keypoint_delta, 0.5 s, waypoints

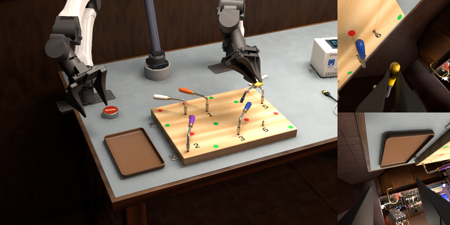R -230 760 1176, 58 60 -55, 74 -10 67, 75. L 259 706 1236, 31 65 -69, 69 -65 -30, 14. Camera 877, -1 55 83, 100 1 0

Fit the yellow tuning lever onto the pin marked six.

L545531537531485511556479508
